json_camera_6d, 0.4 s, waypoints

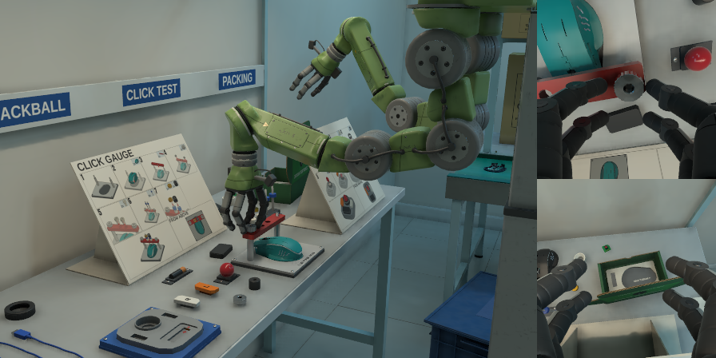R 114 -285 1871, -58 62 53, 53 -21 82, 74, tips 18 -45 146, 18 45 147, -18 45 147, -18 -45 147. L -57 109 1407, 0 97 25, -64 19 -75, 35, tips 19 25 146, 18 -26 147, -18 -25 146, -18 25 147. Base. Camera 562, 1 -97 -25
{"right": {"position": [0.114, -0.285, 1.871], "rotation": [-0.626, -0.752, 0.207, 0.525, -0.210, 0.824], "gripper": 0.074, "thumb": [0.018, -0.045, 0.146], "index": [0.018, 0.045, 0.147], "middle": [-0.018, 0.045, 0.147], "ring": [-0.018, -0.045, 0.147]}, "left": {"position": [-0.057, 0.109, 1.407], "rotation": [0.771, 0.163, -0.616, -0.637, 0.194, -0.746], "gripper": 0.035, "thumb": [0.019, 0.025, 0.146], "index": [0.018, -0.026, 0.147], "middle": [-0.018, -0.025, 0.146], "ring": [-0.018, 0.025, 0.147]}, "base": [0.000, 0.000, 0.000]}

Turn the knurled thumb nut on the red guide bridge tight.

{"right": {"position": [0.114, -0.285, 1.871], "rotation": [-0.626, -0.752, 0.206, 0.525, -0.212, 0.824], "gripper": 0.075, "thumb": [0.018, -0.045, 0.146], "index": [0.018, 0.045, 0.147], "middle": [-0.018, 0.045, 0.147], "ring": [-0.018, -0.045, 0.147]}, "left": {"position": [-0.060, 0.112, 1.392], "rotation": [0.968, -0.055, 0.243, 0.249, 0.246, -0.937], "gripper": 0.035, "thumb": [0.019, 0.026, 0.146], "index": [0.018, -0.026, 0.147], "middle": [-0.018, -0.025, 0.146], "ring": [-0.018, 0.025, 0.146]}, "base": [0.000, 0.000, 0.000]}
